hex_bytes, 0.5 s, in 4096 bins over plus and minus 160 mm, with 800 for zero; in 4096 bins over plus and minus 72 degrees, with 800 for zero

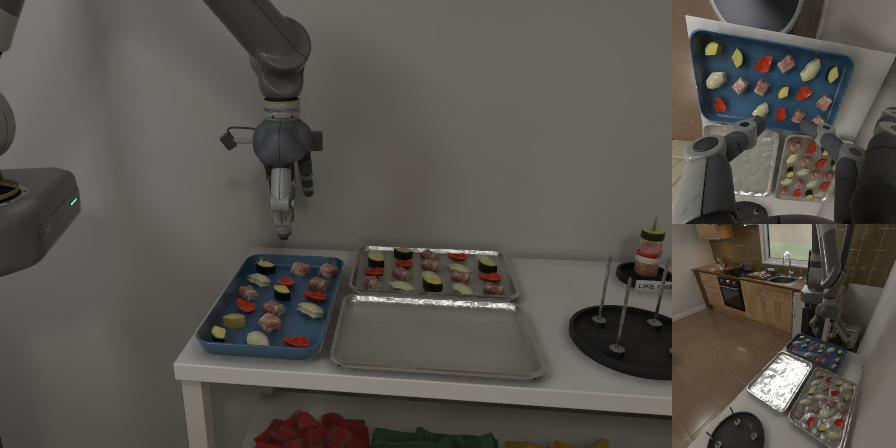R -89 331 922, 0 100 1, 2 -1 100, 46, tips 0 -37 176, 30 123 158, 0 33 178, -30 123 158. Base. Camera 491, 0 35 94, 100 1 0

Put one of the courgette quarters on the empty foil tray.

9EAC1CBCC7B68204BDD068008387F88007DE8108007BD7F68007DE811800800800
